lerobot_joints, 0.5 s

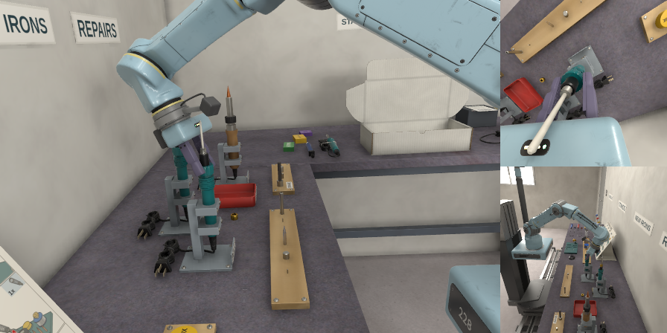R joints 36 52 13 68 -46 104 -35, 544 -290 196, -40 14 -91, 33 94 0, 31. Torso joints 484. Base. Camera 411 347 404, 6 -95 -31, -100 -4 -7
{"j1.pos": 35.9, "j2.pos": 52.3, "j3.pos": 12.9, "j4.pos": 67.7, "j5.pos": -45.5, "j6.pos": 103.9, "j7.pos": -35.3, "grip.pos": 42, "t1.pos": 483.7, "forward.pos": 0.0, "left.pos": 0.0, "turn_left.pos": 0.0}

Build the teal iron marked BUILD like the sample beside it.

{"j1.pos": 39.5, "j2.pos": 51.9, "j3.pos": 8.3, "j4.pos": 67.9, "j5.pos": -23.5, "j6.pos": 98.2, "j7.pos": 0.0, "grip.pos": 37, "t1.pos": 483.7, "forward.pos": 0.0, "left.pos": -0.1, "turn_left.pos": 0.0}
